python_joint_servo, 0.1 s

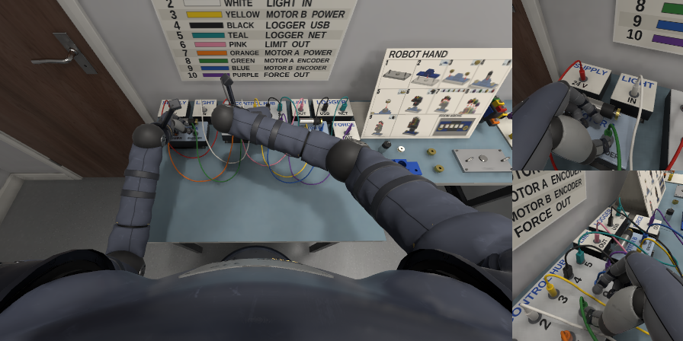R joints 52 -1 -77 69 4 -102 153, 611 -2 98, 55 11 -83, 18 -98 0, 11, tips 15 29 124, 15 65 125, 7 43 74, -10 40 66, -21 39 59. L joints 6 13 -4 105 6 -62 60, 576 236 86, 36 -45 -82, -76 -64 2, 10, tips 15 -29 124, 16 -65 125, 6 -44 74, -9 -40 67, -21 -40 59. Torso joints 775. Base. Head 0 63. Camera 114 0 666, 45 0 -89, 0 -100 0
right.servo_j([0.913, -0.019, -1.341, 1.204, 0.064, -1.789, 2.677])
right.gripper.move(0.011)
right.move_thumb(0.015, 0.029, 0.124)
right.move_index(0.015, 0.065, 0.125)
right.move_middle(0.007, 0.043, 0.074)
right.move_ring(-0.010, 0.040, 0.066)
right.move_little(-0.021, 0.039, 0.059)
left.servo_j([0.099, 0.224, -0.066, 1.828, 0.100, -1.077, 1.054])
left.gripper.move(0.010)
left.move_thumb(0.015, -0.029, 0.124)
left.move_index(0.016, -0.065, 0.125)
left.move_middle(0.006, -0.044, 0.074)
left.move_ring(-0.009, -0.040, 0.067)
left.move_little(-0.021, -0.040, 0.059)
torso.move(0.775)
base.move(0.000, 0.000, 0.000)
head.move(0.000, 1.101)

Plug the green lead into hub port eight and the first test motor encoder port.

right.servo_j([0.925, 0.060, -1.340, 1.392, 0.075, -1.851, 2.615])
left.servo_j([0.100, 0.239, -0.053, 1.888, 0.121, -1.138, 1.049])
left.move_index(0.015, -0.065, 0.125)
left.move_ring(-0.010, -0.040, 0.066)
